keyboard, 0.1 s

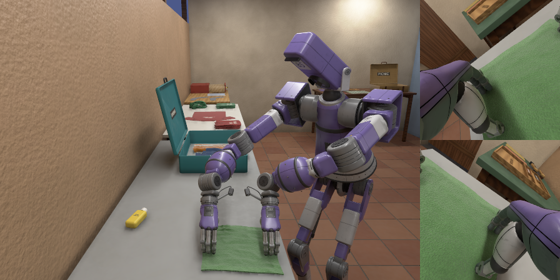R -5 665 945, 0 100 -5, -8 -5 -100, 66, tips 15 6 124, 21 87 125, 4 88 125, -13 88 122. L 187 665 930, 0 100 -5, 8 5 100, 64, tips 15 -7 124, 21 -86 125, 4 -87 125, -13 -88 122. Base. Camera 683, -1 28 96, 100 2 0

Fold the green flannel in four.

R> x4 thumb 0 3 0 index 0 -2 0 middle 0 -3 0 ring 0 -3 0 L> s1 x2 thumb 0 -2 0 index 0 2 0 middle 0 3 0 ring 0 2 0
